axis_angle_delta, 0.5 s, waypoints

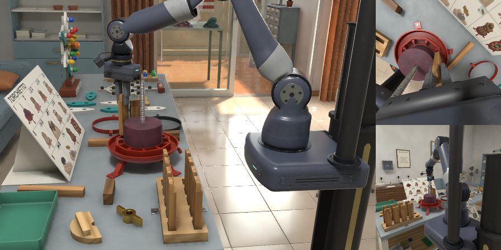R 559 -144 200, 0 -1 -100, 82 -57 1, 15. Base. Camera 516 1128 587, -12 -93 -35, -99 12 2

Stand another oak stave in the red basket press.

position: -0.3 0.1 -0.9; gripper: 0.0
base: 0.0 0.0 0.0
